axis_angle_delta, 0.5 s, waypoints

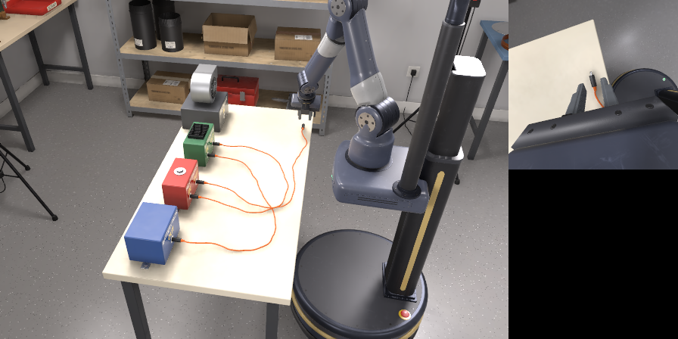R 313 -262 863, 2 -42 -91, -100 -5 0, 30. Camera 205 1328 1824, 15 -77 -62, -98 -20 1

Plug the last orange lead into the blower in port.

position: 0.3 -0.6 -4.9; rotation: 0.00 -0.37 -0.93 1.4
